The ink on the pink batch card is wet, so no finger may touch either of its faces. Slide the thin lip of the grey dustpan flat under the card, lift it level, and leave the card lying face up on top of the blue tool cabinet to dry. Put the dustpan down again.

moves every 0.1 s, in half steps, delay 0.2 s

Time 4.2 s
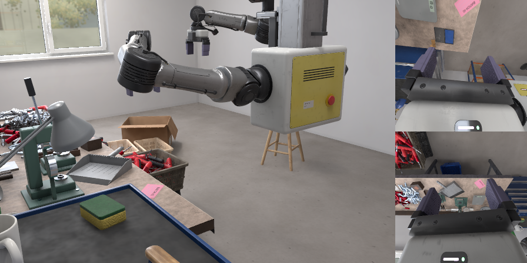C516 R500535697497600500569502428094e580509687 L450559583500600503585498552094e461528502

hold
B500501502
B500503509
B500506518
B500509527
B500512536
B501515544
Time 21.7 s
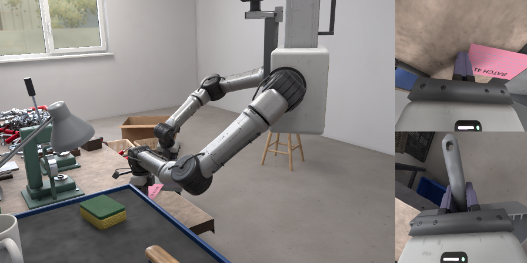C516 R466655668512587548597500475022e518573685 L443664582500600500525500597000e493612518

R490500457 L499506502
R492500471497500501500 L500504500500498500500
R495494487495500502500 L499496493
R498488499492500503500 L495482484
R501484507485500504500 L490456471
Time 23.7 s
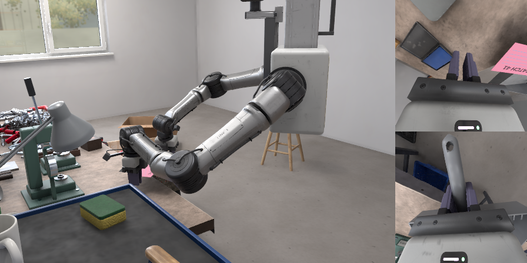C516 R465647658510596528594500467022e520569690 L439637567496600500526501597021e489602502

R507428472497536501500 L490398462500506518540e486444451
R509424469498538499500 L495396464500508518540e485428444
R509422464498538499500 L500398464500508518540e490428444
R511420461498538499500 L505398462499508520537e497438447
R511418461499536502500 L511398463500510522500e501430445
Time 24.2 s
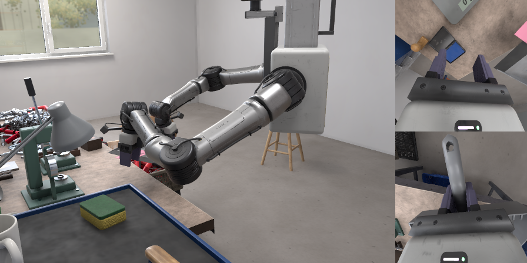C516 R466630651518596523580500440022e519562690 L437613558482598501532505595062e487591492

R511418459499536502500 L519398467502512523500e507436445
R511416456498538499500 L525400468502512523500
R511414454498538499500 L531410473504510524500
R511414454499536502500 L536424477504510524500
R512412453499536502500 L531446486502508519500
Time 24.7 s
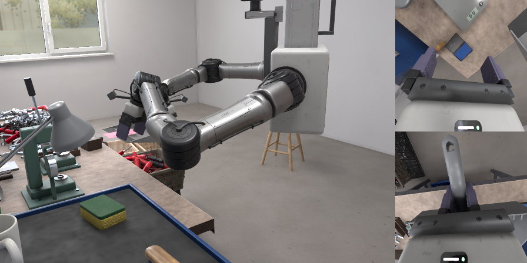C516 R470608640526595516554500416022e517553688 L442586549461592504539512591094e488574477

R513412451497538501500e491450482 L521468493501504512500
R513410451498538499500e495430479 L510486498500502504500
R511410450499536502500e499426479
R512410448499536502500e498438477
R513410446499538502500
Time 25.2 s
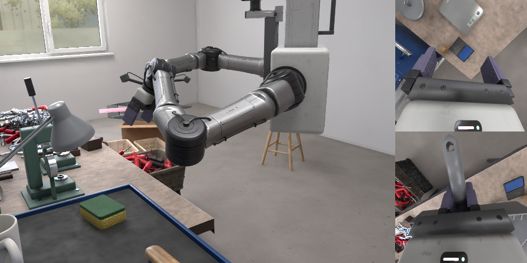C516 R473584627530595506521499402022e515539684 L448575546450586508542516590094e491569470

R513408446499538502500
R512406448499536502500
R513406446500536500500
R514408444500536500500
R513412446499534502500
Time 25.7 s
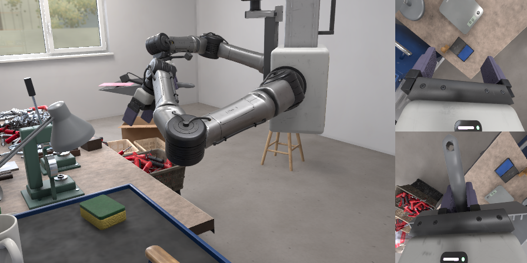C516 R477559612530595495485499401022e515524678 L448575546451587508542516590094e491569470

R510422453499530502500
R508442466499522502500
R503464479501514503500
R502484492
R501494498
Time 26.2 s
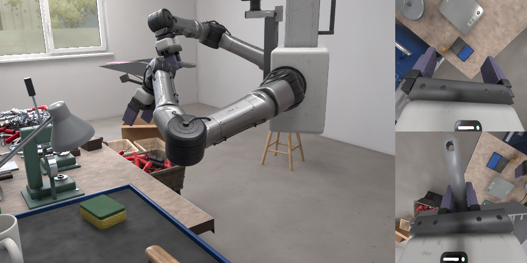C516 R480539600528595486459499409022e517512670 L448575546451587508542516590094e491569470

hold
hold
B501500502
B502501506
R498498499504500502500 B502503512
B503504519
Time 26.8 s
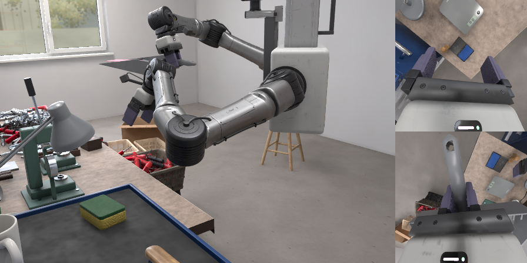C516 R480538599528595487459499409022e516510668 L448575545451587507541516590094e491569470

R499500497501500503500 B505505527
B506507533
B508509539
B510510545
B511511550
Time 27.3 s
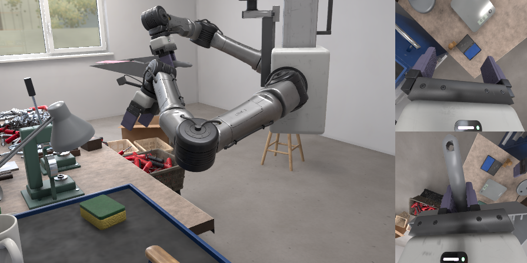C516 R475538585529595490468500405022e503510657 L449575528450587502531516594094e500569457

B513512555
B515512560
B518513565
B520513570
B522514573
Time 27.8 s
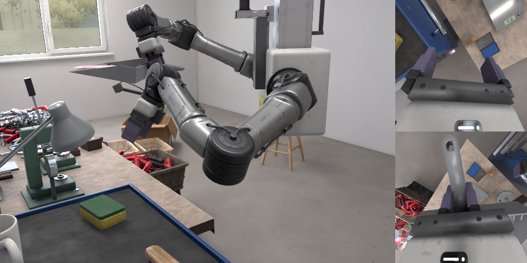C516 R468538559530595496487500401022e485510638 L454575498451587493513516598094e515569441

B524513576
B527512579
B529511582
B530510583
B531509584
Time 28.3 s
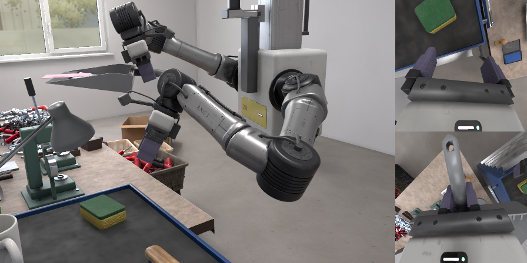C516 R465538520530595505516500401022e459510602 L468575458455587479485516598094e542569420

R501500498501500503500 B532506585
R500498500 B533504585
B533502584
B532500583
R500500500 B531498582
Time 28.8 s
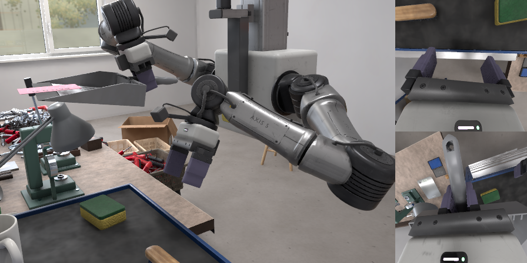C516 R470538476526595516549501413022e436510546 L495575419465587465452516586094e581569409

B529496580
B528495577
B526494574
B523492571
B521491566
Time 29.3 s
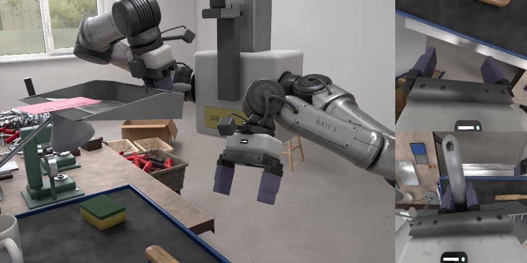C516 R482538450521595522570501429022e430510512 L521575401475587457431516570094e604569414

B519492562
B517492557
B514492552
B512492546
B510493540
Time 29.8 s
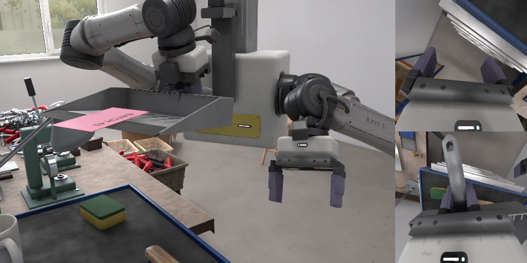C516 R498538432515595527586501449022e433510475 L548575394487587452415516550094e627569430

B508494534
B506495528
B505497522
B503498515
B501498508
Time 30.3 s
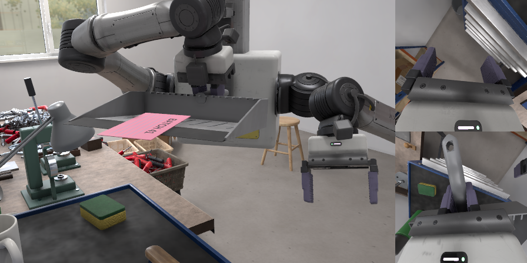C516 R506538426512595528591501460022e437510463 L560575395493587451410516540094e635569439

hold
hold
hold
hold
hold
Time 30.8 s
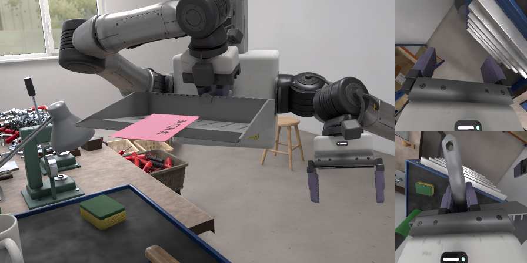C516 R508538426511595528592501461022e438510459 L563575396494587450409516538094e637569441

R498504490497504501500
R495510475497508501500
R493522452498516499500
R491534433498524499500
R487546422499530502500
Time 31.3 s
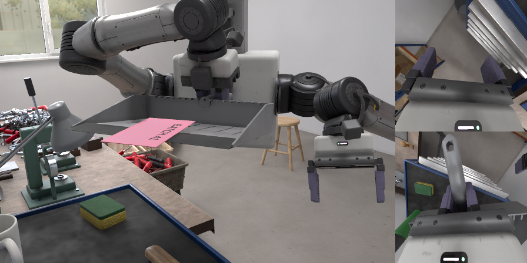C516 R507540422513595528590500457022e438511459 L563575396494587450409516538094e637569441

R487558418497534501500
R489568423497536501500
R490574435497536501500
R493582447497536501500
R495590460497536501500
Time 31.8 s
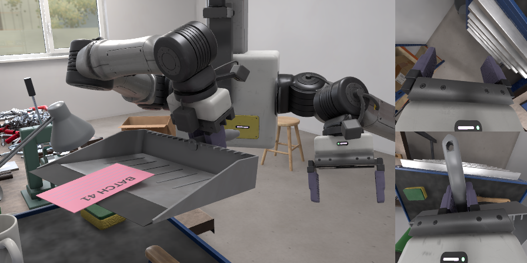C516 R504555402521595523574500433022e443520454 L563575396494587450409516538094e636569441

R494590472501532498500
R493578483504528493500
R487550489507518486500
R485522490509508482500
R485504490512502481500
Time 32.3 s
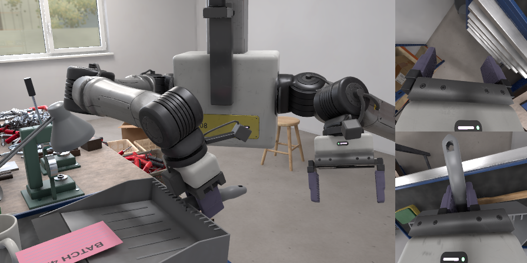C516 R502578394534592519550500414022e439535451 L563575396494587450409516538094e636569441

R487500491512500481500
R487496491512500481500
R486494493511500483500
R487488491511500483500
R488488492511500483500
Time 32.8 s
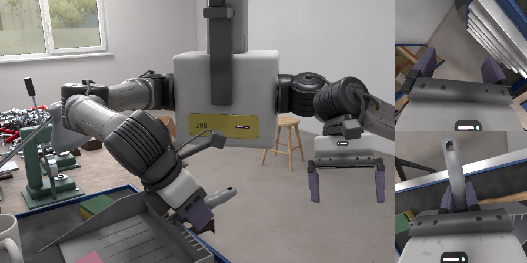C516 R499579392549582528549500413022e437541451 L563575396494587450409516538094e637569441

R492490494506500487500
R495492497504500491500
R504488502503500495500
R514482507504500496500
R525476512505500494500
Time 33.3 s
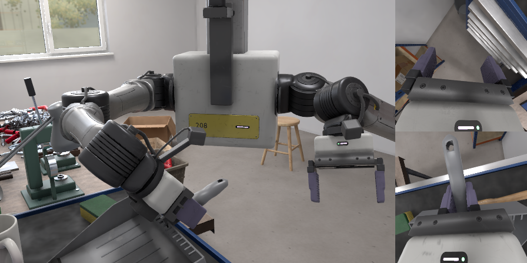C516 R497576391560572534549500413022e438546450 L563575396494587450409516538094e637569441

R531472518504500491500
R533470519504500491500
R532468520504500491500
R535468520504500491500
R535468520504500491500
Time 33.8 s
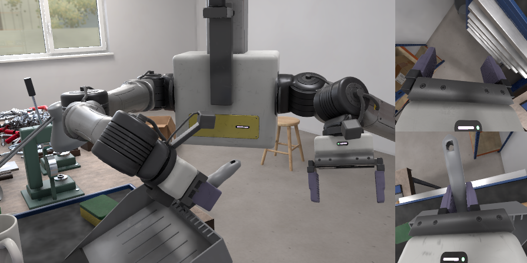C516 R505569395566565538549500413022e438545450 L563575396494587450409516538094e637569441

R535468520504500491500
R539464521
R542458532496498509500
R539454544488498521500
R510454561488498519500
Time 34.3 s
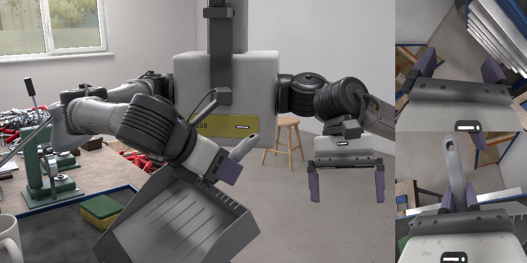C516 R516559402569561539549500413022e438541451 L563575396494587450409516538094e636569441

R479456574492496512500
R477458578
R495462573498494504500
R507474553
R509484531
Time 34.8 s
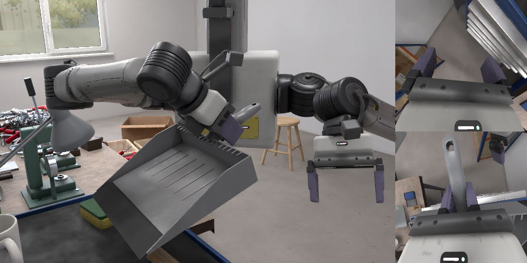C516 R515549419562570536551500414022e428532455 L562575396494587451409515538094e637569441

R505492513
hold
hold
hold
B500501499
B497503493
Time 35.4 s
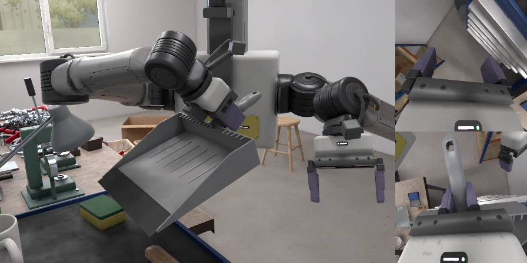C516 R517546425561570538553500415022e426529457 L563575396494587450409516538094e637569441

R500498500 B490508481
B483515467
B476521454
B469525443
B463527435
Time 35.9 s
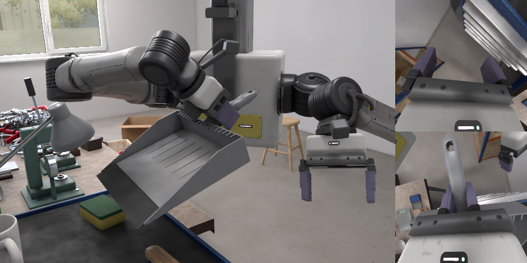C516 R514546429564570533546500411022e426529465 L558575397491587451412516545094e635569438

B459528429
B456527426
B454525425
B454521428
B456517433
